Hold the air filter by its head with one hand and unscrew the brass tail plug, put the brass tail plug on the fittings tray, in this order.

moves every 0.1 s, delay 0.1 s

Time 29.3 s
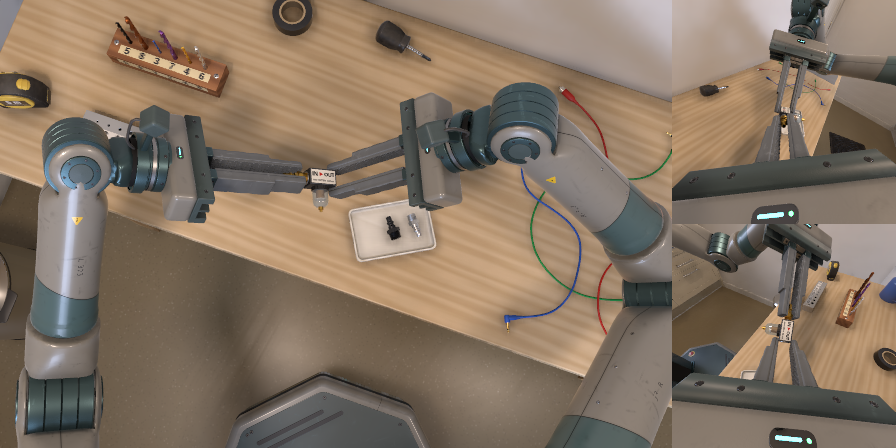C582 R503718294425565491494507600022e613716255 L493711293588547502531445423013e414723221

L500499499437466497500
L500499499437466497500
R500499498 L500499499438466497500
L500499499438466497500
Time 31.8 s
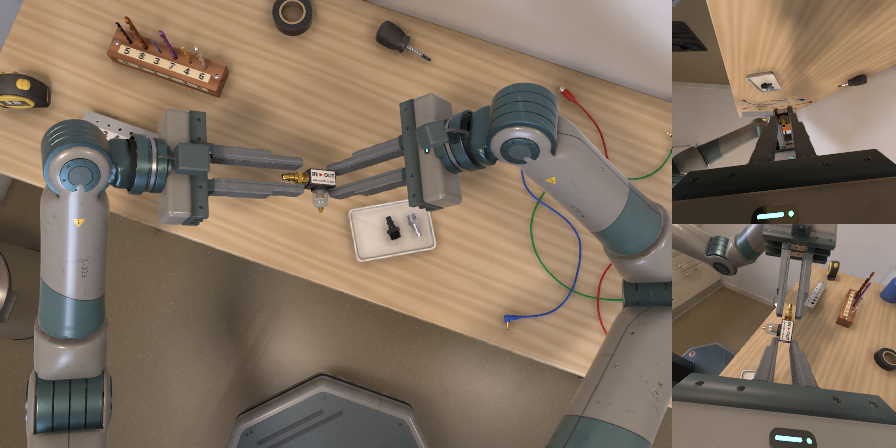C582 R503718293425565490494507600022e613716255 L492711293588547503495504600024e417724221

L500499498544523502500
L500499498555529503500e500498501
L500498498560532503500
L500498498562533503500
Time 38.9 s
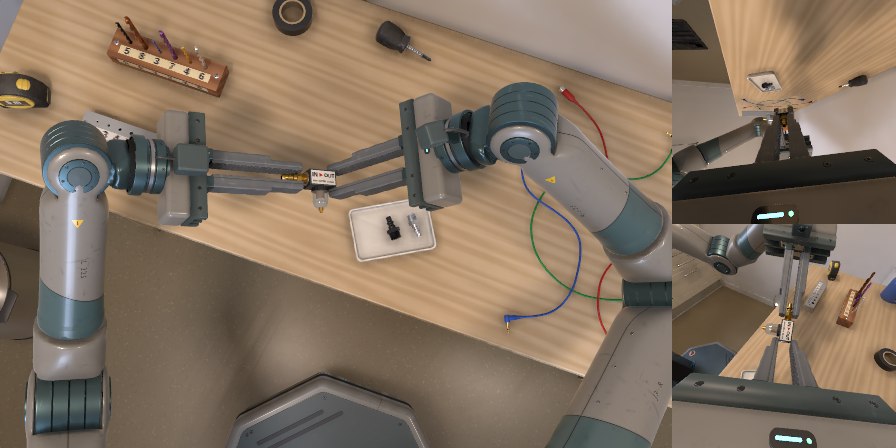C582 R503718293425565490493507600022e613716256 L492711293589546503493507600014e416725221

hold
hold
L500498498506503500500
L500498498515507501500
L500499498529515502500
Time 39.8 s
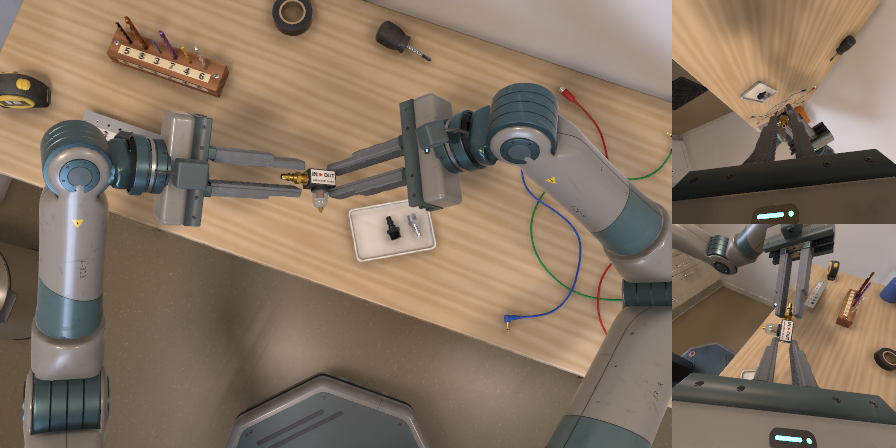C582 R503718293425565490494507600022e613716255 L492711293589546503523450584024e415724221

L499498498563533503500e499498501
L500499498563533503500
L500499499563533503500
L500499499563533503500
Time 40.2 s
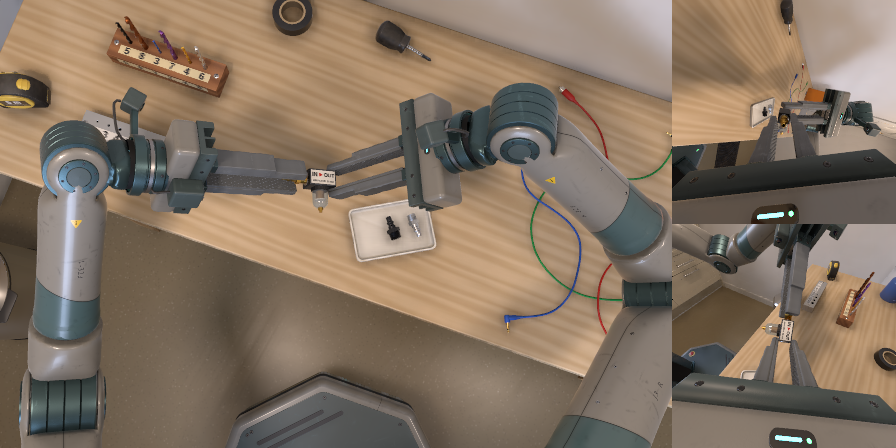C582 R503718293425565490494507600022e613716255 L492711293589546503545413519024e415724221

L499498499563533503500e500498501
L499498498564533503500
L500498498564533503500
L500499498563533503500
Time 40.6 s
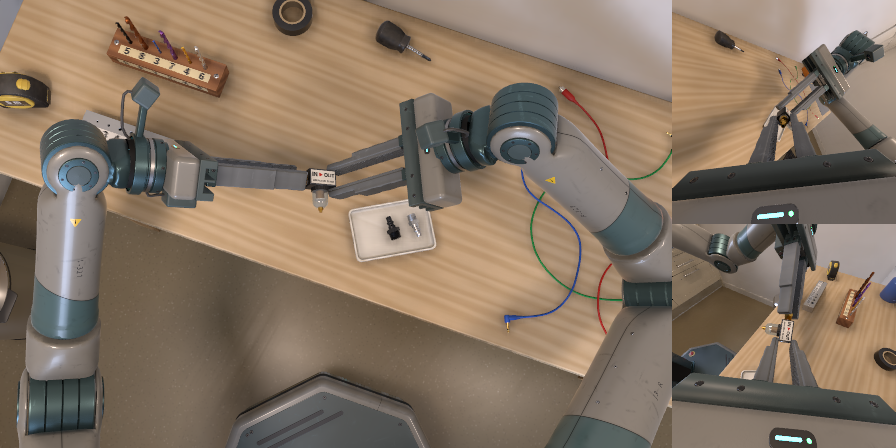C582 R503718293425565490494507600022e613716255 L492711293589546502541423450024e414724221

L500499499563533504500e501497501
L499499499563533503500
L500499499563533503500
L500499498563533503500
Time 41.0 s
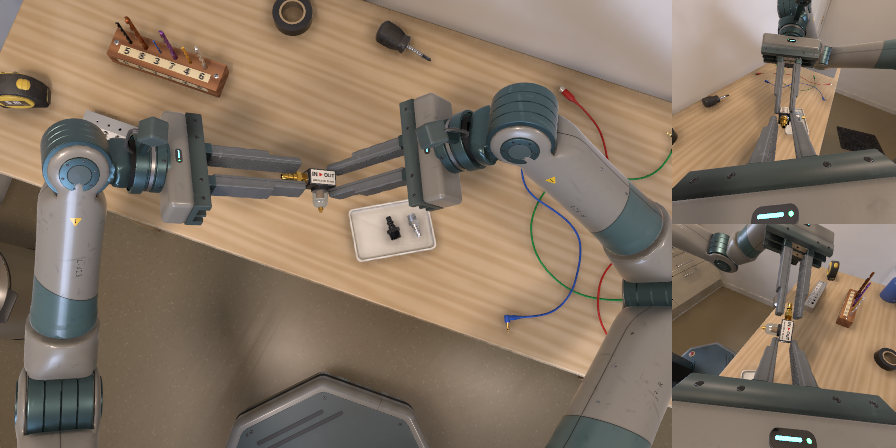C582 R503718293425565490494507600022e613716255 L492711293589546502513479403024e414723221

L500499498563533503500
L499498498563533503500e501499501
L499499499563533503500
L500499499563533503500
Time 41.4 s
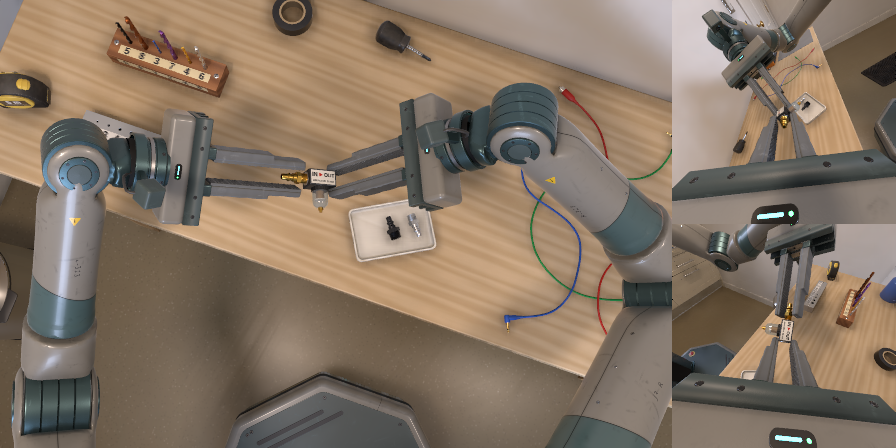C582 R503718293425565490494507600022e613716255 L492710293589546502477548415024e413723221

L500499499564533503500
L500498498564533503500
L500498498564532504500e501499501
L500498498558530503500
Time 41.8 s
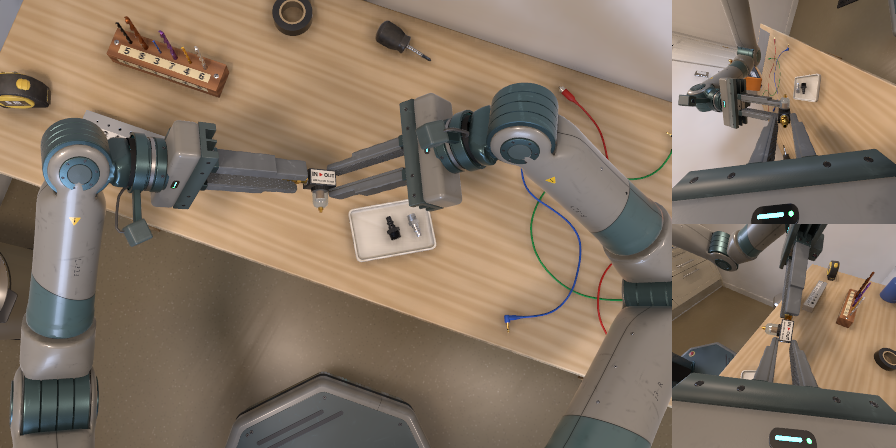C582 R503718293425565490494507600022e613716255 L492711293589546502455587480024e413722221

L500499499548525503500
L500499499534518502500
hold
L499499498509504500500
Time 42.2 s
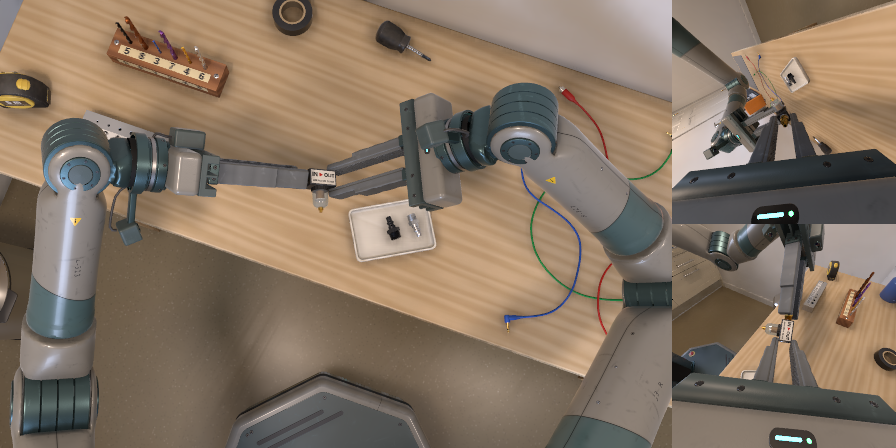C582 R503718293425565490494507600022e613716255 L493710293588547502456581539024e413722221

L499499498503501500500
L499499498501500500476
hold
hold
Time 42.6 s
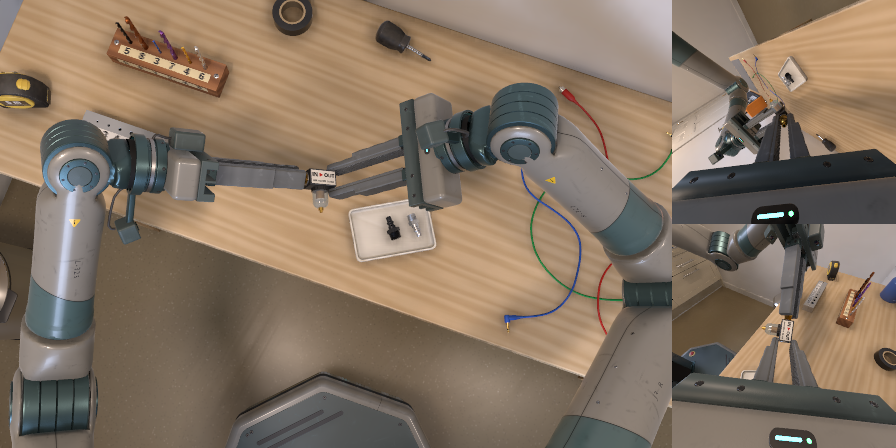C582 R503718293425565490494507600022e613716255 L492710293588547503457580542013e412722221

hold
L500499498495498500500
L500499498486493499500
L500499498472485498500
L500499499457478497500e504500501
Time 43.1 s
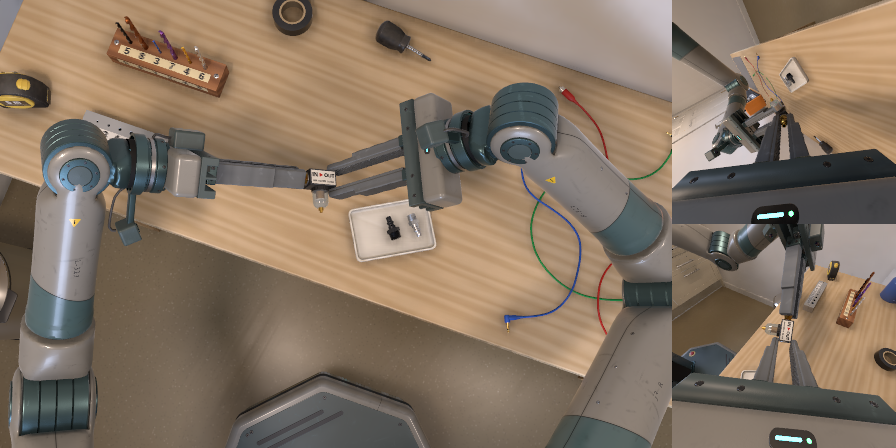C582 R503718293425565490494507600022e613716255 L492711293588547503455583533013e412722221

L500499499447472497500
L500499499441470497500
L500498498440468497500
L500498498439468497500e504501500
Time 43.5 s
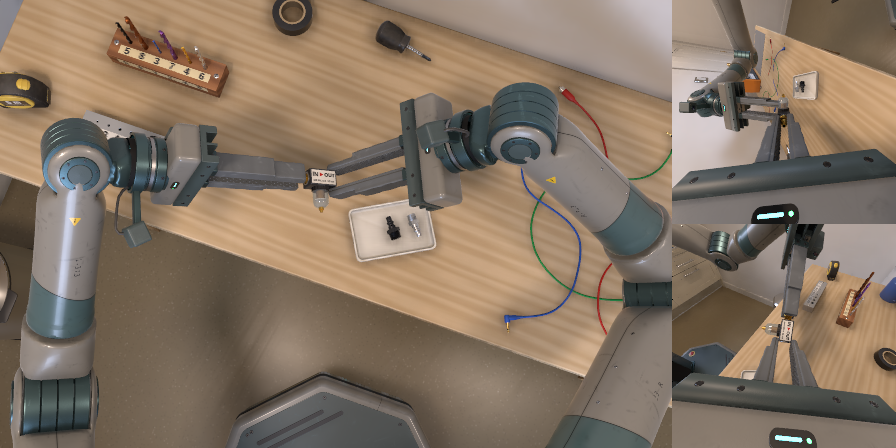C582 R503718293425565490494507600022e613715255 L492711293588547502458581459013e413722221

L500498498439468496500
L500499498439468496500
L500499498439468496500
L500499498439468496500
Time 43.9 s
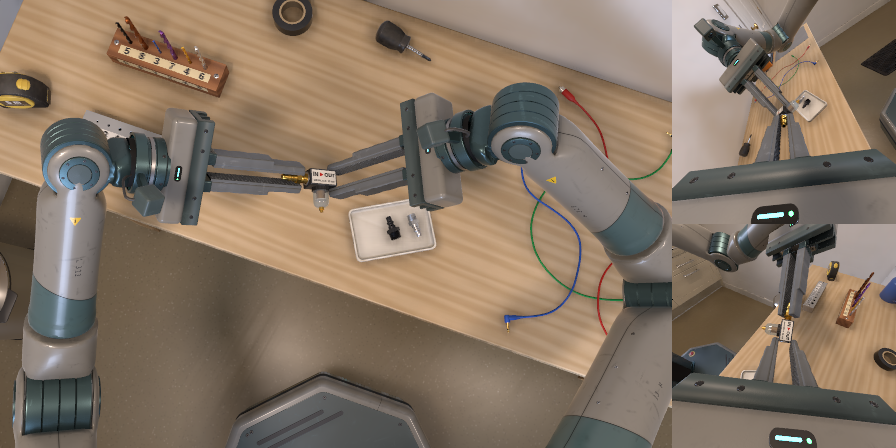C582 R503718293424565490494507600022e613715255 L492711293589546502481540410013e413723221

L500498498439467496500e503501501
L500498499439467497500
L500498499439468497500
L500499499439468496500e504501501
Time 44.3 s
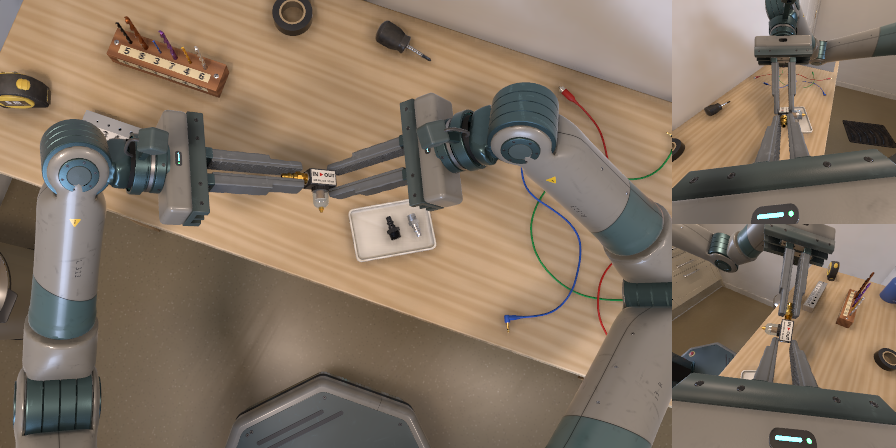C582 R503718293424565490494507600022e613715255 L492710293589546502517473405013e413723221

L499499499439468496500
L499499499438467496500
L499499498438467497500e503501501
L499499498438468497500
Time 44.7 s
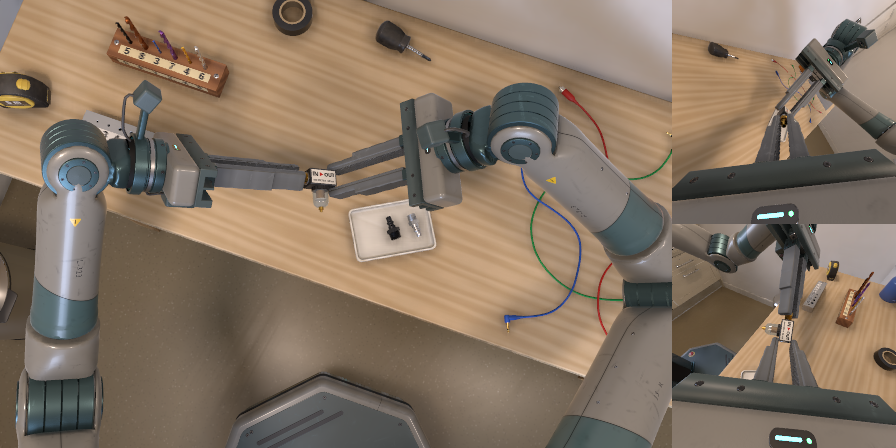C582 R503718293424565491494507600022e613716255 L492710293589546503544417465013e414724221

L500499498439468497500
L500499499439468497500
L500498499439468497500e504500501
L499498499439468497500
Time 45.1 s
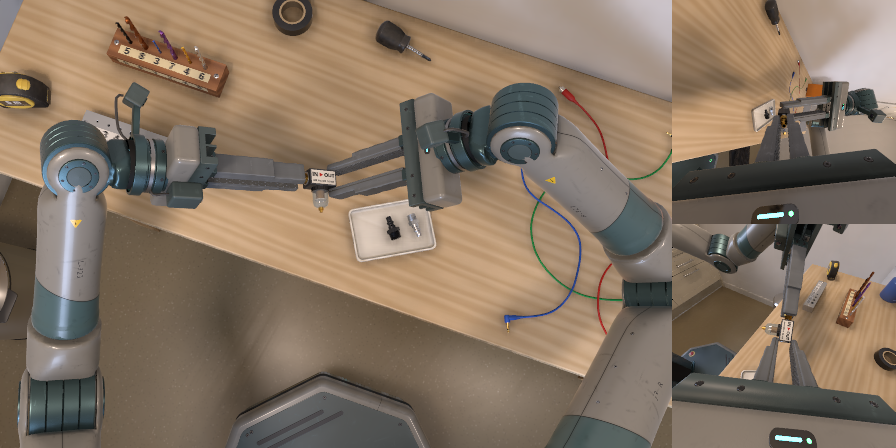C582 R503718293425565490494507600022e613716255 L492711293589546503543416532013e414724221

L499499499444470497500
L500499499453475497500
L499499498467482498500
L497498498481490499500
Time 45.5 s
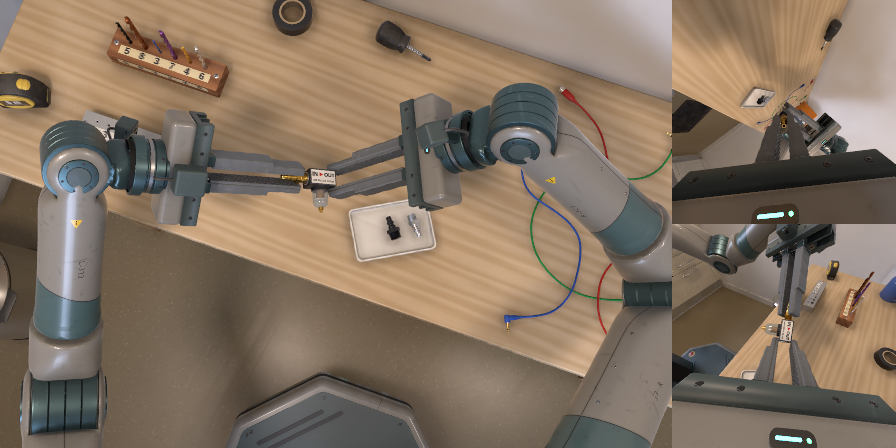C582 R503718293425565491494507600022e613716256 L492710293589546503520455587013e415724221

L497497498
hold
hold
hold
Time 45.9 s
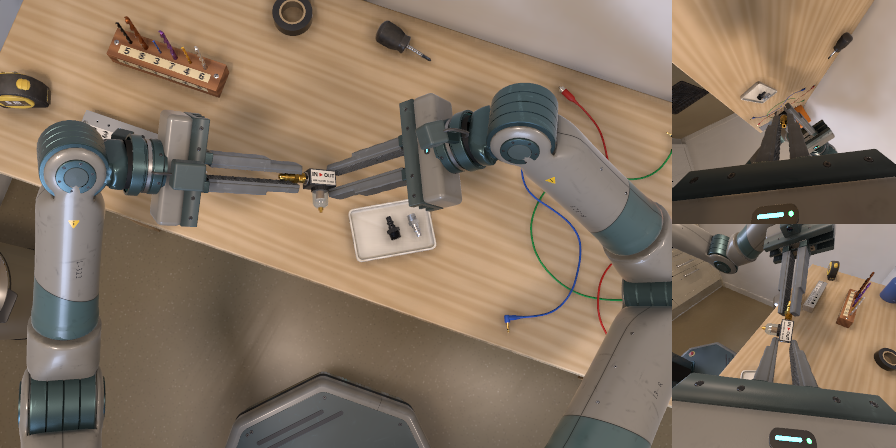C582 R503718293425565490494507600022e613716256 L491710293589546503517462591013e415724221

L494496498
R500499499 L489494497500500501500e497496501
R500501503500500498500 L486494495500500504500
R499503508501501497500 L488497493500500508500
R499507517501501494500 L499504490499500514500
